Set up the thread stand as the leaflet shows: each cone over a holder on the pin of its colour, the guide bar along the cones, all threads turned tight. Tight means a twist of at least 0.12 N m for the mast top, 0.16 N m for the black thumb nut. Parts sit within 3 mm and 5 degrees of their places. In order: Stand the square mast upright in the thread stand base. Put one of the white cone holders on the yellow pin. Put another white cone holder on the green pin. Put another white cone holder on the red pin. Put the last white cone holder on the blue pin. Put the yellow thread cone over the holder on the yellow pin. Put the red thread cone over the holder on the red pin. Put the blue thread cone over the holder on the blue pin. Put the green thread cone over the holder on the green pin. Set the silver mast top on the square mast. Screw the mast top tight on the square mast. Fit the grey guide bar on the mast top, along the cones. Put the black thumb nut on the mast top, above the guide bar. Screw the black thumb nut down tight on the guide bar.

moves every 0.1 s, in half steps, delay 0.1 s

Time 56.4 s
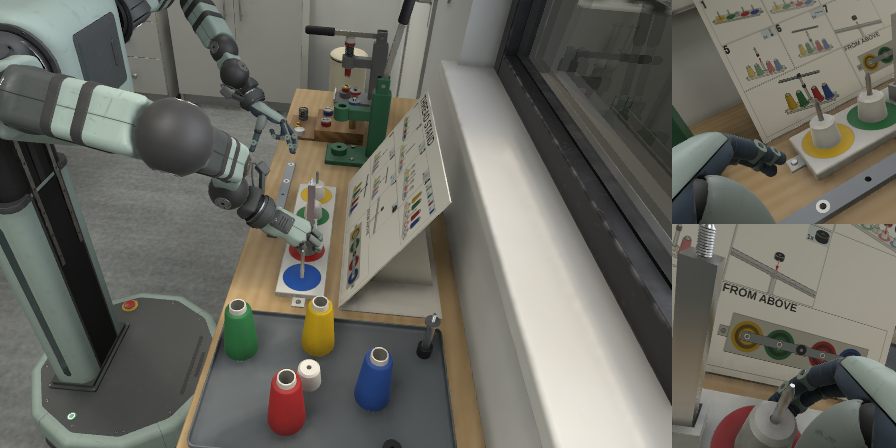C539 R494661429527588540588494453035t513516605i520564605m505564606r491536547e455573372 L469649502503586450401508507080t513511603i520411604m505411605r492466556e404576577

Rt500494500m500505500
Rr501499505
Rr501499505
hold
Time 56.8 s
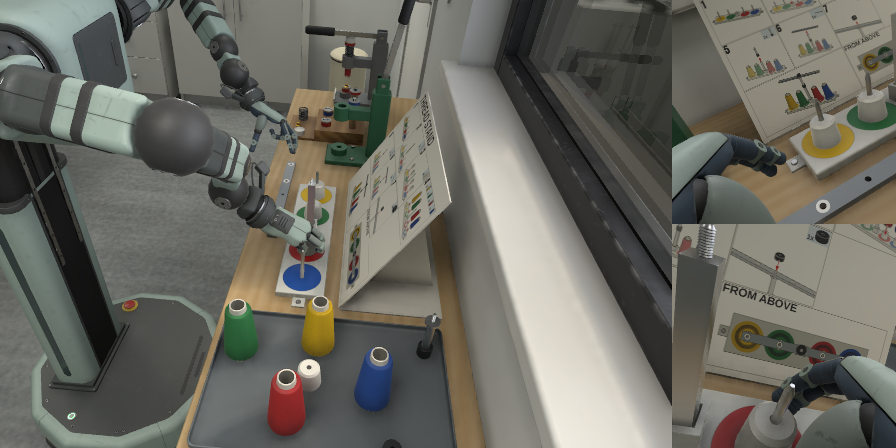C539 R494661429527588540588494453049t512509605i520570605m506570606r491535551e455573372 L469649502503586450401508507080t513511603i520411604m505411605r492466556e404576577

hold
Rr500500501
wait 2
R494490494e498500488
R488476486
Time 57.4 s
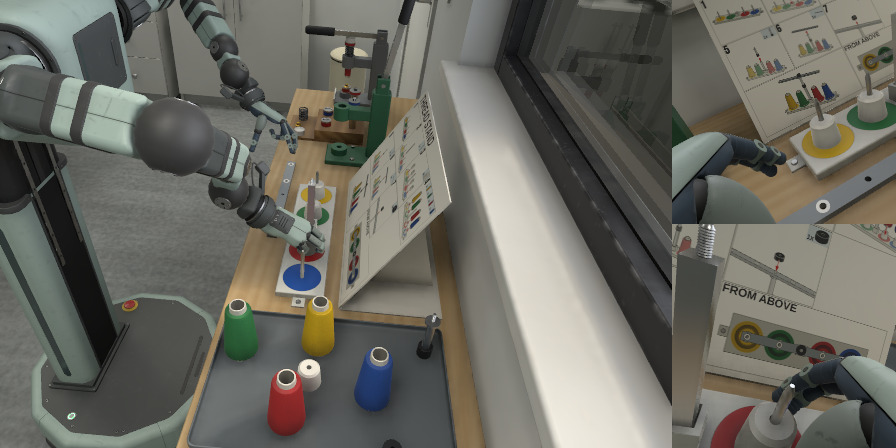C539 R494661429527588540588494453049t512508604i520570605m506570606r492534555e455573372 L469649502503586450401508507080t513511603i520411604m505411605r492466556e404576577

R483456476
R479438468
R473432459500504500500
R469434449498508502500
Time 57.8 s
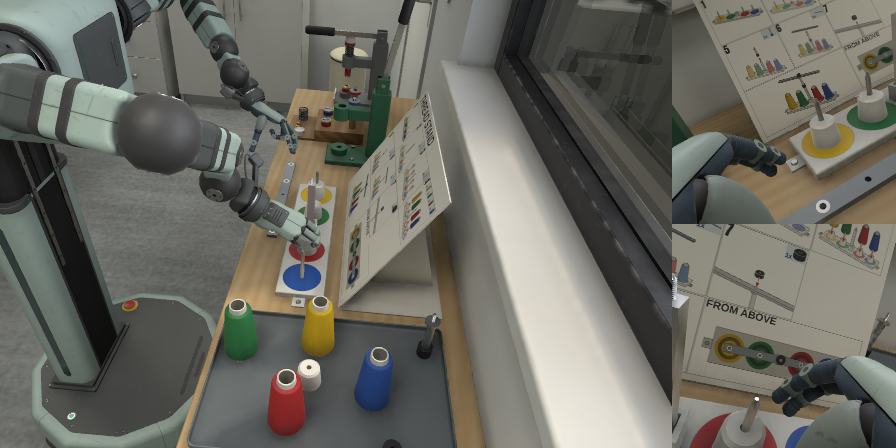C539 R491652424527588540588494453049t512508604i520570605m506570606r492534555e453568366 L469649502503586450401508507080t513511603i520411604m505411605r492466556e404575577

R466446429496514504500
R462460407492520508500
R466476395490526510500
R476488389490532512500e472444485
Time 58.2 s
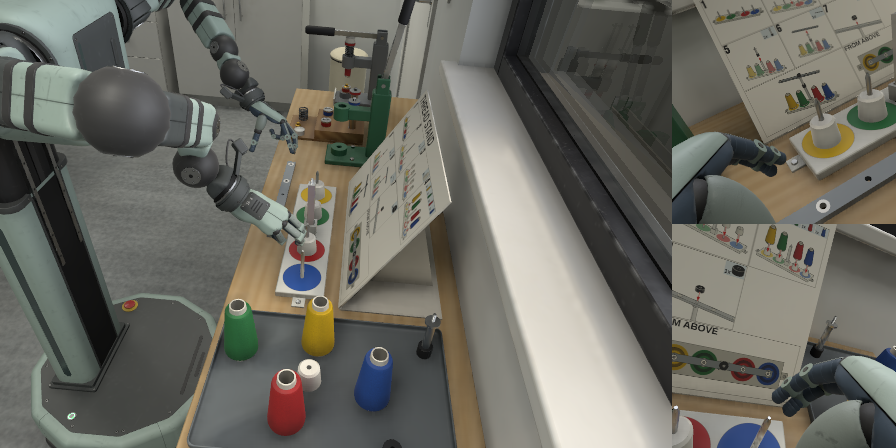C539 R484640409528590534583495445049t512508604i520570605m506570606r492534555e447558358 L469649502503586450401508507080t513511603i520411604m505411605r492466556e404575577

R490500388488538514500e480442502
R506504390486542516500e488454510
R522510390486542516500e492478502
R536516395486538514500e496500494
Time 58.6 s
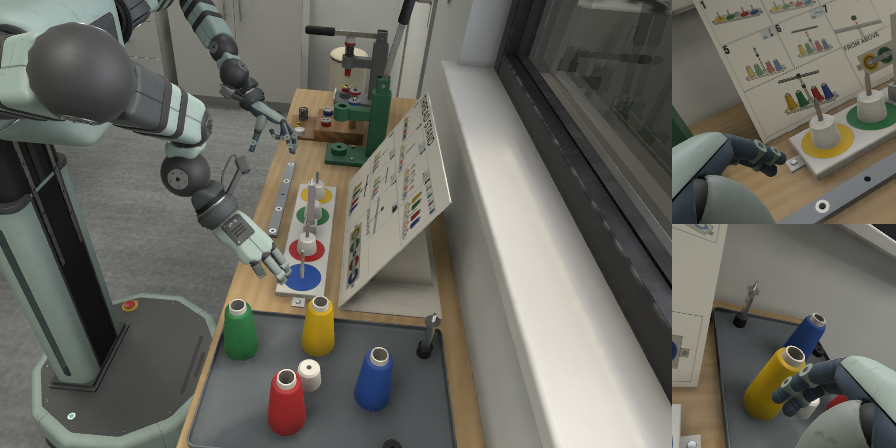C539 R481639385527595519565497424049t512508604i520570605m506570606r492534555e442547356 L469649502503586450401508507080t513511603i520411604m505411605r492466556e404576577

R546524399488532512500e500518490
R552528407490526510500e506528492
R548530425494520506500
R537530445496512504500
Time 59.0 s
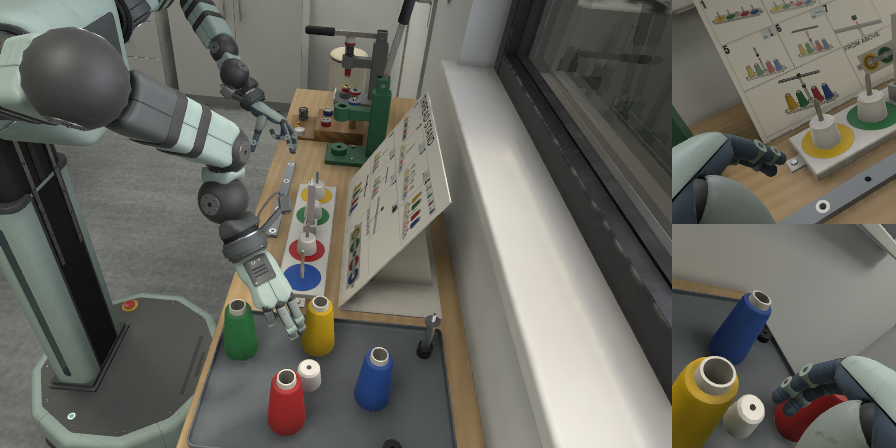C539 R491644363521598505545495411049t512508604i520570605m506570606r492534555e441550354 L469649502503586450401508507080t513511603i520411604m505411605r492466556e404575577

R525526469496506502500
R512520486498504500500
R502512496
hold
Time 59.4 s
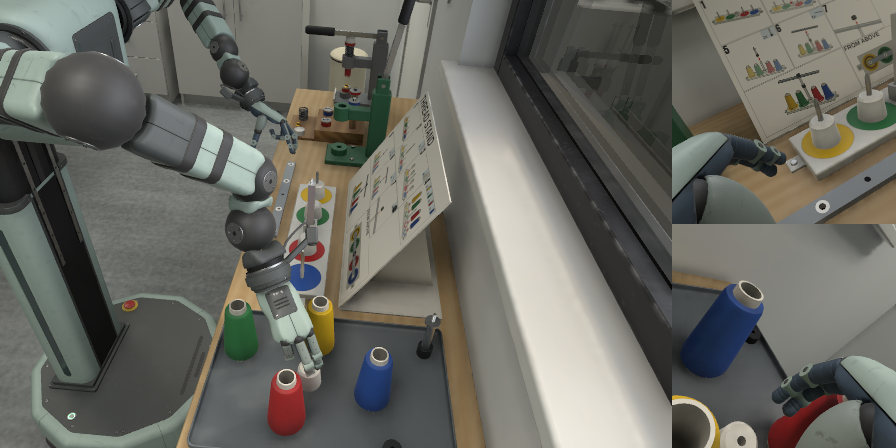C539 R497650355518598501539493408049t512508604i520570605m506570606r492534555e444555355 L469649502503586450401508507080t513511603i520411604m505411605r492466556e404575577

hold
hold
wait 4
R500512500
R504528498
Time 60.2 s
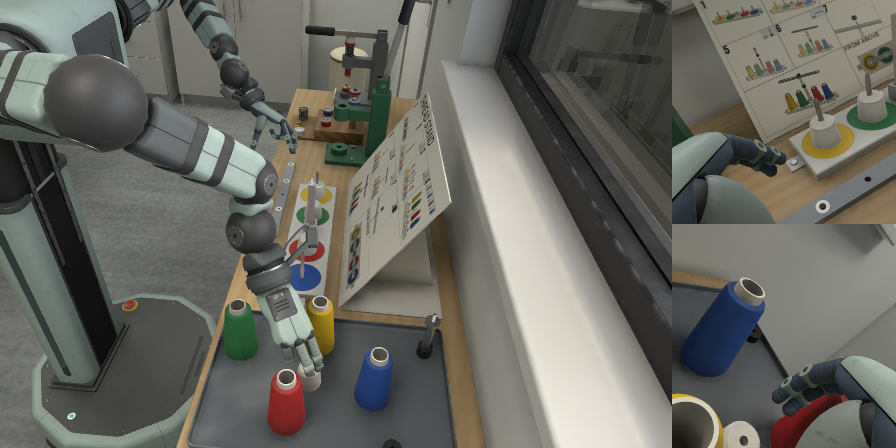C539 R497651355519598501539493408049t512508604i520570605m506570606r492534555e444555355 L469649502503586450401508507080t513511603i520411604m505411605r492466556e404575577

R504544498
R504550498t500502500i500498500m500498500
R502542498t500505500i500495500m500494500
R500526498t500509500i500492500m500491500
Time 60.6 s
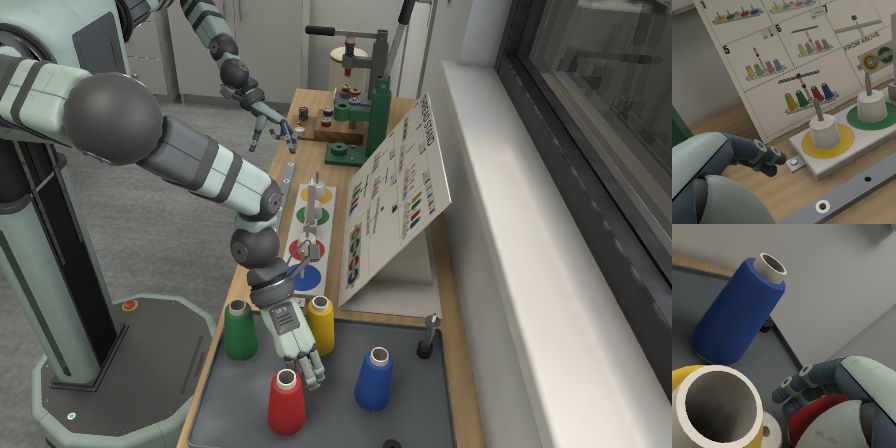C539 R498659355519598501539493408049t512508604i520570605m506570606r492534555e447561357 L469649502503586450401508507080t513511603i520411604m505411605r492466556e404575577

R498510500t500511500i500490500m500489500
R498502500t500502500i500499500m500499500
Rt501507499i499496499m500497499r500500499
Rt501513497i499495498m500494497r500500497
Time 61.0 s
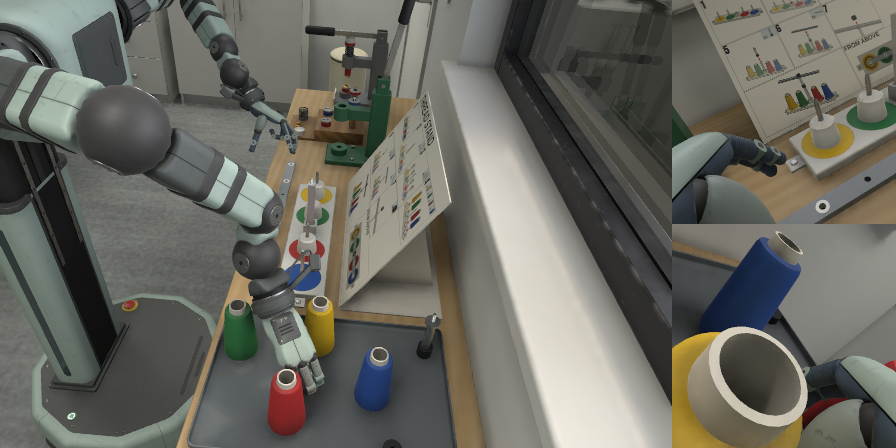C539 R498663355519598501539493408033t513516605i520562606m506562606r492534555e448563358 L469649502503586450401508507080t513511603i520411604m505411605r492466556e404575577

Rt501517496i499492498m499491497
hold
Ri499492499m500491498r500500498
Rt500510498i500494500m500493499r500500498
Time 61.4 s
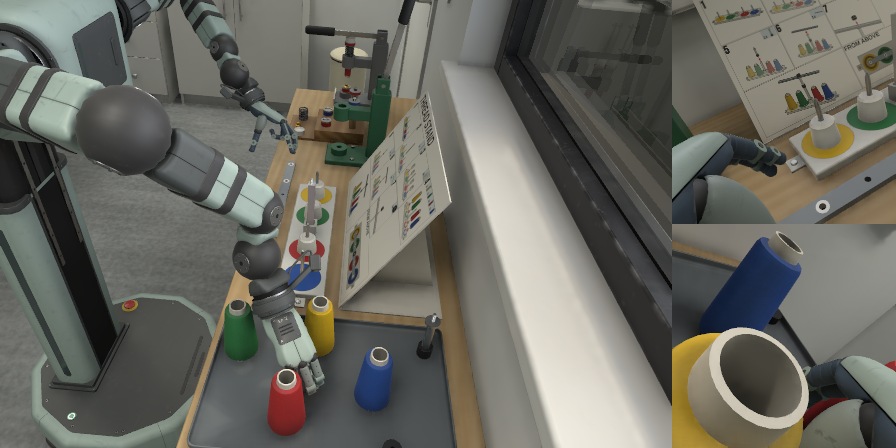C539 R499663354519598501539493408030t513518604i520561605m505561605r492534552e448563358 L469649502503586450401508507080t513511603i520411604m505411605r492466556e404575577

Rr500500498
Rr500500498
R498498500m500494498r500500498
R498488500
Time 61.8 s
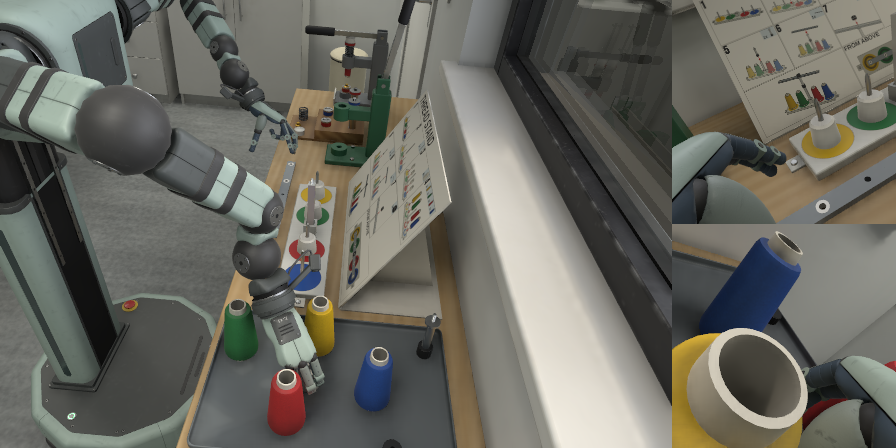C539 R498663354519598501539493408030t512518604i520561605m505561605r492534550e448563358 L469649502503586450401508507080t513511603i520411604m505411605r492466556e404575577

R496472502500498500500
R490448508500494500500r500501499
R482430516500490500500
R467416531500484500500
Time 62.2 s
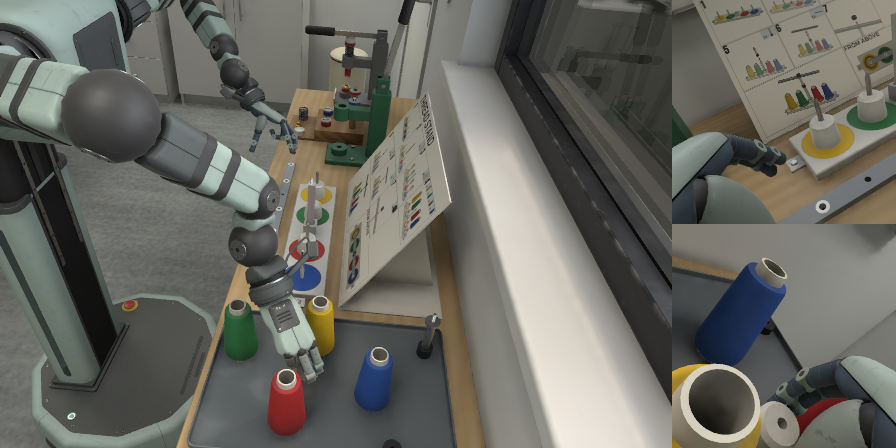C539 R497655356519598501542493410030t512518604i520561605m505561605r492534548e446559357 L469649502503586450401508507080t513511603i520411604m505411605r492466556e404575577

R453412547500478500500e464440483
R445418561500472500500t501512498r499501499e464444487
R444428573500466500500t501514497i499494498m500493498e470448497
R450442585500462500500t501515496i499493498m500492497e484454512
